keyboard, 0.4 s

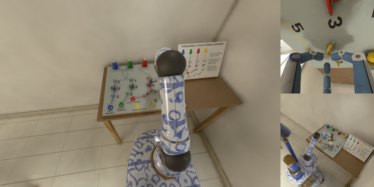R 199 614 506, 31 93 -18, 63 -6 77, 22, tips 0 -19 132, 16 10 132, -17 9 133. Base. Head -6 51. Camera 1426, 0 78 62, 100 0 0

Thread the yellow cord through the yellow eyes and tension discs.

> a3 f2 s1 i3 e15 l6
